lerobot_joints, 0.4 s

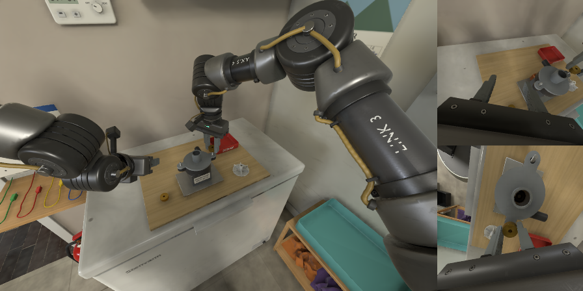R joints 121 -2 -133 73 -56 41 -153, 610 -82 156, 0 0 -100, 67 75 0, 29. L joints 124 22 -125 134 -55 -43 1, 555 142 179, 77 -19 -61, -24 -97 0, 58. Torso joints 691. Base. Camera 135 -16 549, 77 -15 -62, -19 -98 0
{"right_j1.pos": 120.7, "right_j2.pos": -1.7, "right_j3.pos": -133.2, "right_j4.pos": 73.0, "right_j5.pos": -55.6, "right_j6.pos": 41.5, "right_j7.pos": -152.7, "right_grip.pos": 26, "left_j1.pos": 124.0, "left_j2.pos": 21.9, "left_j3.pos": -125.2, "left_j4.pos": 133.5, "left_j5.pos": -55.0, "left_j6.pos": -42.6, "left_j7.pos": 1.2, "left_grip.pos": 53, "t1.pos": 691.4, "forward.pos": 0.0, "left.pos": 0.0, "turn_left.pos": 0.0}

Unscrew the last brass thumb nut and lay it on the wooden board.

{"right_j1.pos": 118.7, "right_j2.pos": -0.7, "right_j3.pos": -130.5, "right_j4.pos": 65.7, "right_j5.pos": -64.1, "right_j6.pos": 42.3, "right_j7.pos": -130.9, "right_grip.pos": 1, "left_j1.pos": 123.9, "left_j2.pos": 21.9, "left_j3.pos": -125.2, "left_j4.pos": 133.4, "left_j5.pos": -54.9, "left_j6.pos": -42.6, "left_j7.pos": 1.1, "left_grip.pos": 53, "t1.pos": 691.4, "forward.pos": 0.0, "left.pos": 0.0, "turn_left.pos": 0.0}
